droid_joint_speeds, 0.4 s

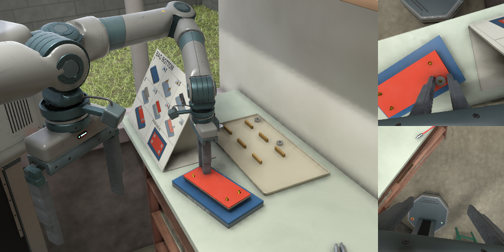R joints 119 30 -102 112 -66 84 -102, 512 -102 352, 0 0 -100, 0 -100 0, 128. L joints 71 83 -95 130 72 -73 -81, 382 440 58, 0 0 -100, -77 64 0, 30. Torso joints 738. Camera 969 -434 809, -51 70 -50, 82 56 -5

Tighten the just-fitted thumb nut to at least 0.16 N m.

[0.00, 0.00, 0.00, 0.00, 0.00, 0.00, 0.00, 0.00, 0.00, 0.00, 0.00, -0.01, 0.01, 0.00, 0.00, 1.00, 0.000]
